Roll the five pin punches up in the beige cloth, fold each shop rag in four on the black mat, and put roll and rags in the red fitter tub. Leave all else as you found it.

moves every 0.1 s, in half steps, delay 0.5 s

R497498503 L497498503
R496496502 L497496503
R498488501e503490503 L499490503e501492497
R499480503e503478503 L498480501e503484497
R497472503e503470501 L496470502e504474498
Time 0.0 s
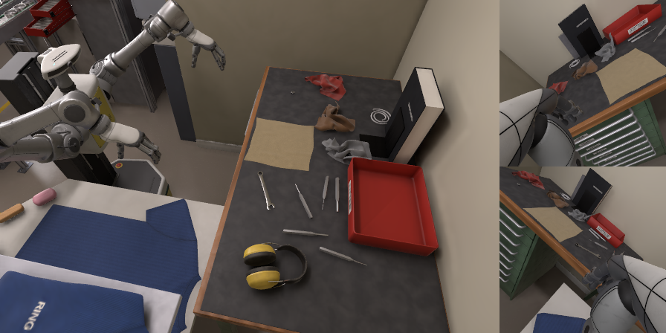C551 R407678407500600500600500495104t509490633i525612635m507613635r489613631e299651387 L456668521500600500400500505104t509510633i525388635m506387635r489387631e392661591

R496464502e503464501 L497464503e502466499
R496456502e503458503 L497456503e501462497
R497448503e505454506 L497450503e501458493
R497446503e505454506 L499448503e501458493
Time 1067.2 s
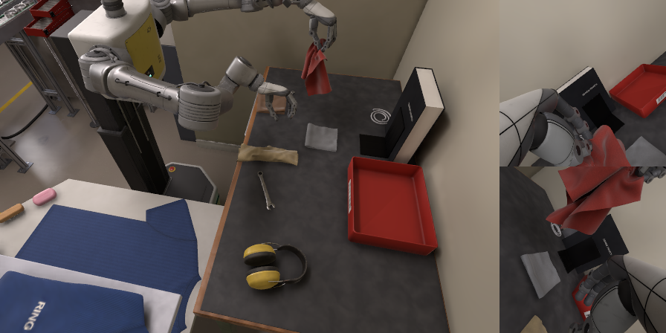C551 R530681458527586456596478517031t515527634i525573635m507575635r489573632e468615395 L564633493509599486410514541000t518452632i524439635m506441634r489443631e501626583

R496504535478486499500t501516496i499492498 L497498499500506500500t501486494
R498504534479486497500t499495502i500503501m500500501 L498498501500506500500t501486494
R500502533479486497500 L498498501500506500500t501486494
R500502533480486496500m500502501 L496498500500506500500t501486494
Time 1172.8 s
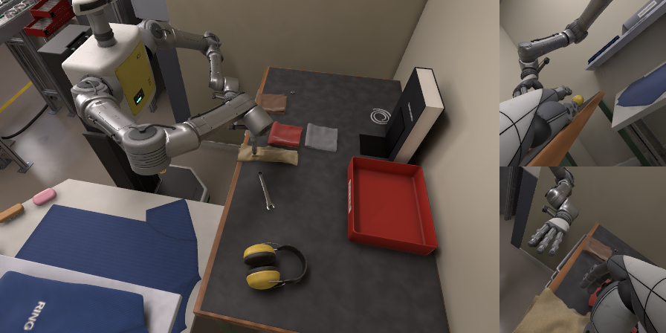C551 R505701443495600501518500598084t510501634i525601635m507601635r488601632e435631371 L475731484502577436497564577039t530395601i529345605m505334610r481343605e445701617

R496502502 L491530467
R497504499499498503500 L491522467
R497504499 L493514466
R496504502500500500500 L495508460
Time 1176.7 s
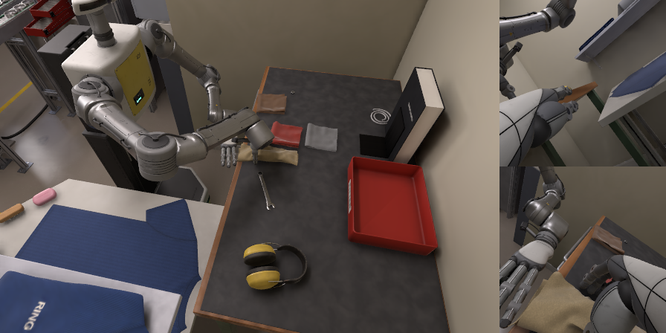C551 R506718444493600501518500598084t510501634i525601635m507601635r488601632e438640373 L474750452502577436497564577039t530395601i529345605m505334610r481343605e444725586

Rt500507500i500496500m500498500
Rt500512501i499493501m500496500
Rt500515500i499491500m500495500
Rt500497500i500501500m500499500
Rt499496499i500502499m500499500r500499500
Rt500498500i501500500r500495500
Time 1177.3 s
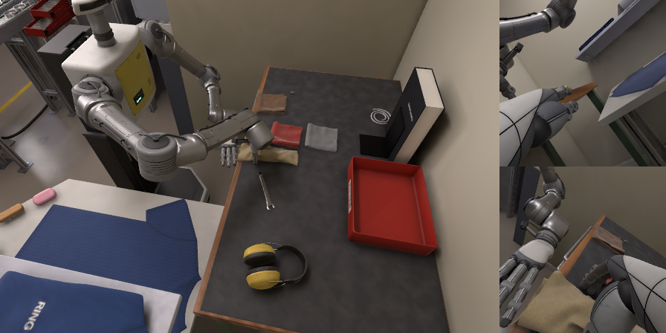C551 R505718444493600501518500598080t511503634i525599635m507600635r488599632e438640373 L474750452502577436497564577039t530395601i529345605m505334610r481343605e444725586

Rt500501500i500499500m500498500r500499500
Rt500503500i500496500m500495500r500497500
Ri500497500m500495500r500496500
Rt500502500i500499500m499500500r500494500
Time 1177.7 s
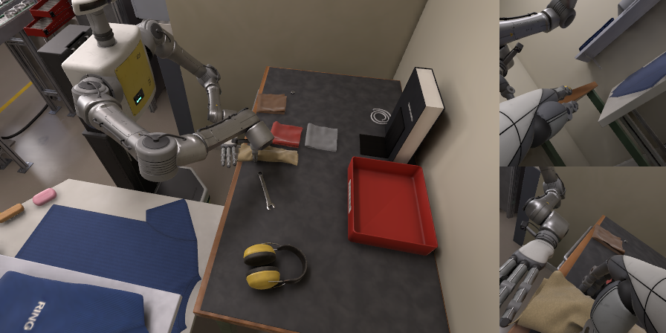C551 R505718444493600501518500598072t512508634i525596635m507597635r488598632e438640373 L474750452502577436497564577039t530395601i529345605m505334610r481343605e444725586

Rt500508500i500496500m500499500r500493500
Rt500501500i500499500r500499500
Rt500504500i500497500m500497500r500497500
Rt500509499i500493500m500494500r500495500
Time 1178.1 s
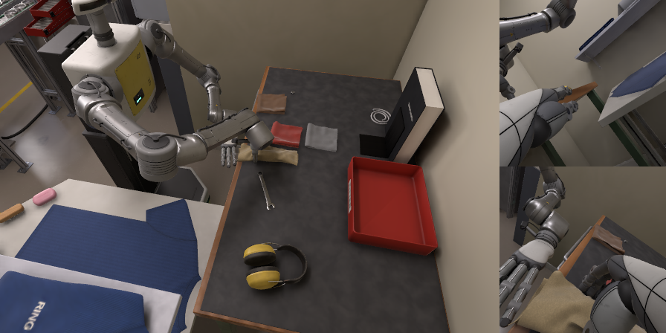C551 R505718444493600501518500598065t512511634i525592635m507593635r488595632e438640373 L474750452502577436497564577039t530395601i529345605m505334610r481343605e444725586

Rt501514498i500491499m500494499
Rt501513498i500491499m500493499r500495500
Rt500512498i499491499m500493499r500495500
Rt500512498r500495500
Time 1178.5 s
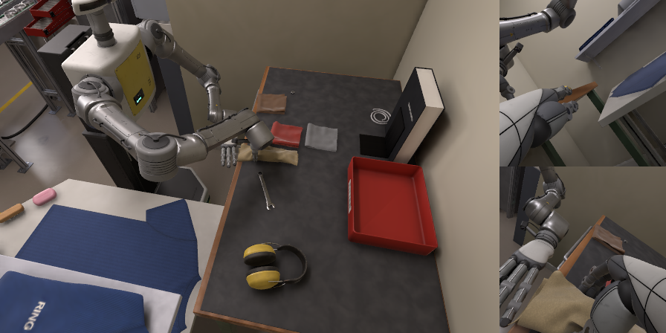C551 R505718444493600501518500598060t513514634i525590636m506592635r488590632e438640373 L474750452502577436497564577039t530395601i529345605m505334610r481343605e444725586

Rt500512498r500495500
Rt501513498i500491499m500495500r500495499
Rt501513498
R498502501t500508499i500494500m500497500
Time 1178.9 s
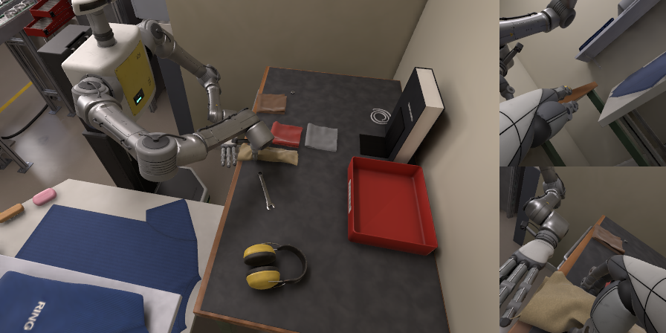C551 R505718444493600501518500598048t514521634i525585635m506585635r488584632e438640373 L474750452502577436497564577039t530395601i529345605m505334610r481343605e444725586

Rt500506500i500495500r500498499
hold
Rt500509499
Rt501511498i499494499m500497499r500499500
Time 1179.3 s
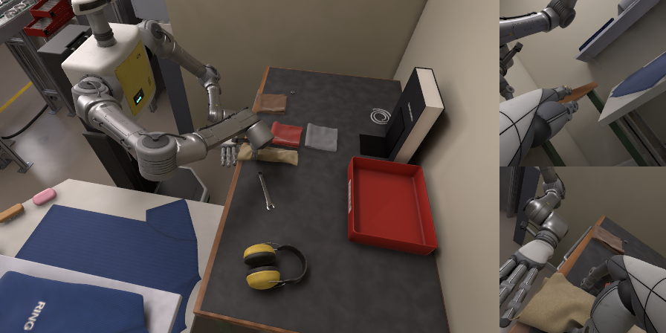C551 R505718444494600501518500598047t514520634i525583635m506583635r488582632e438640373 L474750452502577436497564577039t530395601i529345605m505334610r481343605e444725586

Rt501512498i499493499m500496499
Rt501513498
Rt501514498i500492499
Rt501515498i499491499m500495500r500498500
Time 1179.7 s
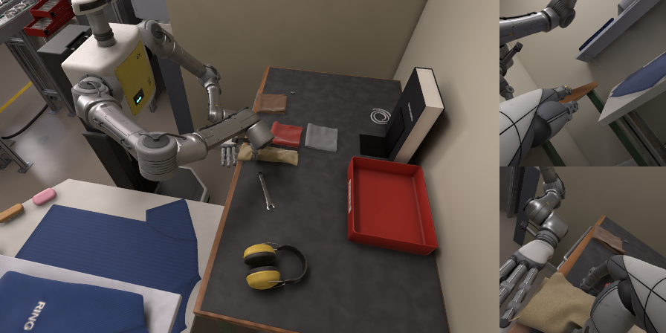C551 R505718444493600501518500598048t513519634i525583636m506583635r488582631e438640373 L474750452502577436497564577039t530395601i529345605m505334610r481343605e444725586

Rt501516498
Rt501515497m500495499
Rt501516498
Rt501516498
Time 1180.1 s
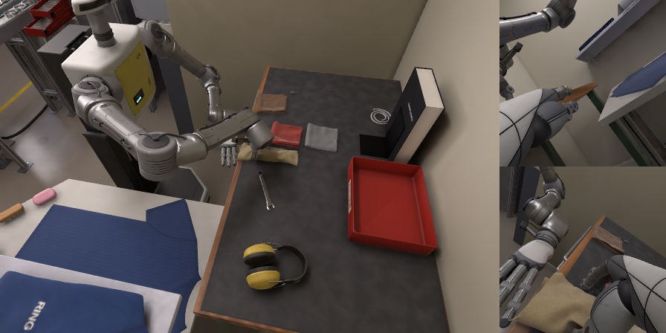C551 R505718444493600501518500598047t513519634i525583636m506583635r488582631e438640373 L474750452502577436497564577039t530395601i529345605m505334610r481343605e444725586

Rt501509499i500494499m500496499
Rt501508499i500495499m500497500r500499500
Rt501509499
R496502500t501510498i500494499m500496499
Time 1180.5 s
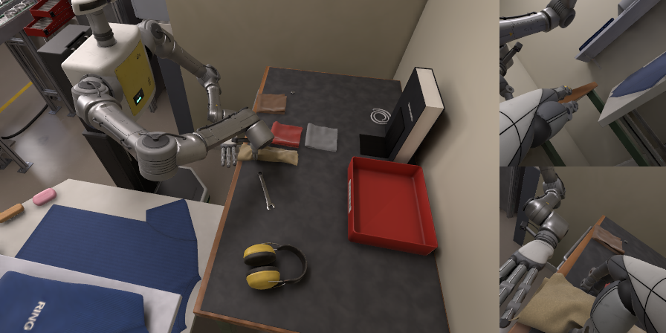C551 R505718444494600501518500598047t514520634i524583636m507583635r488582631e438640373 L474750452502577436497564577039t530395601i529345605m505334610r481343605e444725586

R491500500t501512498i500493499r500498500
R487502500t501513498
R485502500501502502500t501514498i499492499m500495499
R482502499t501515498i499492499e497496497
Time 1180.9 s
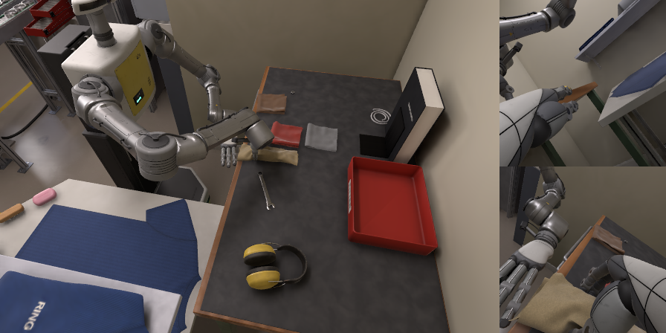C551 R505718444493600501518500598048t513519634i525583635m507583636r488582631e438640373 L474750452502577436497564577039t530395601i529345605m505334610r481343605e444725586

R482502499t501516498i499491499 L497498499
R483502501500502500500t501511498i500494499m500496499
R483504501t500507500i500496500m500497500
R483506501t500507499
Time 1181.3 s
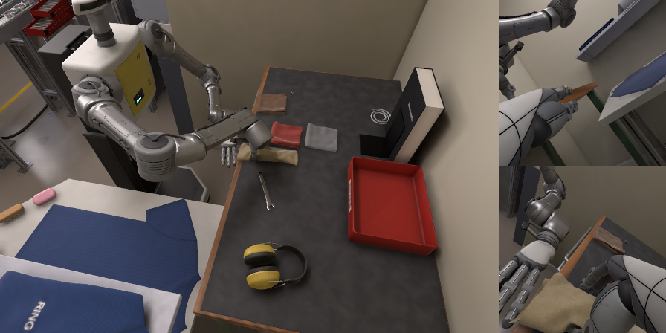C551 R503718444493600501519500598046t514520634i525582635m507583635r488582632e437639372 L474750452502577436497564577039t530395601i529345605m505334610r481343605e444725586

R481504502 L498496501
R482504504t501509499i499495499
R484504503t501510499m500496499 L498498501
R484504503t501511498i499494499
